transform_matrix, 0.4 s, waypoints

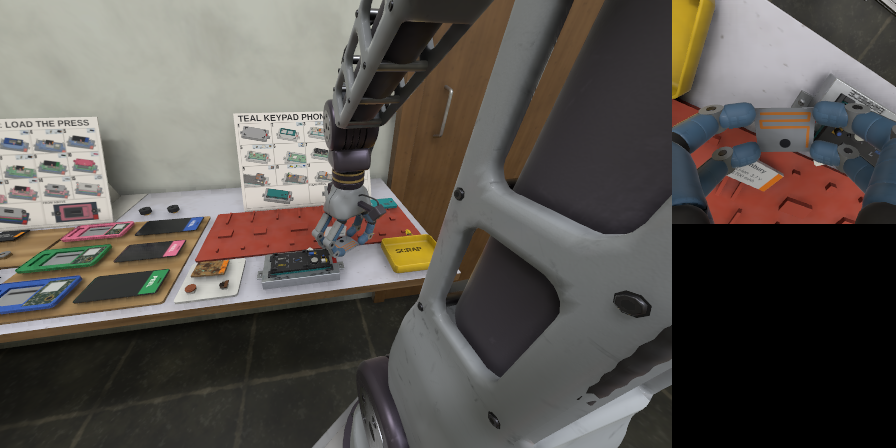R 594 -141 47, 0 0 -100, 1 100 0, 42, tips 19 -29 131, 18 30 131, -18 29 130, -18 -28 131. Base. Head -41 34. Camera 313 132 368, 63 -54 -56, -66 -76 0
matrix: -1.000 0.011 0.000 0.594 0.011 1.000 -0.001 -0.141 0.000 -0.001 -1.000 0.047; gripper: 0.042; thumb: 0.019 -0.029 0.131; index: 0.018 0.030 0.131; middle: -0.018 0.029 0.130; ring: -0.018 -0.028 0.131
base: 0.000 0.000 0.000
head: -0.714 0.592

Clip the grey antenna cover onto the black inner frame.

matrix: -0.785 0.619 -0.002 0.601 0.619 0.785 -0.002 -0.123 0.000 -0.003 -1.000 0.051; gripper: 0.028; thumb: 0.019 -0.017 0.126; index: 0.018 0.014 0.124; middle: -0.018 0.013 0.124; ring: -0.018 -0.014 0.125
